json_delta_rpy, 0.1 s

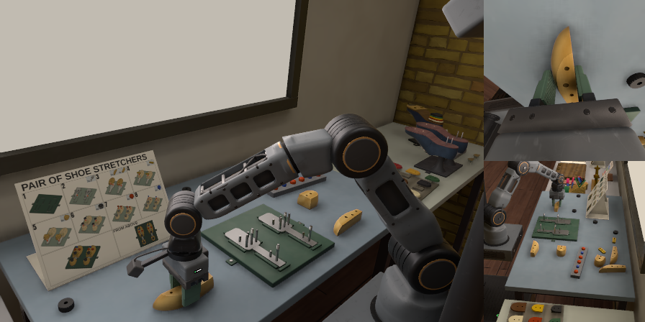R 380 382 24, 0 0 -100, 100 -7 0, 35. Base. Camera -139 751 600, 65 -65 -40, -69 -73 5

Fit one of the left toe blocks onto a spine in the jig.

{"arm": {"position": {"x": 0.1, "y": 0.0, "z": 5.2}, "grip": 0.26}}
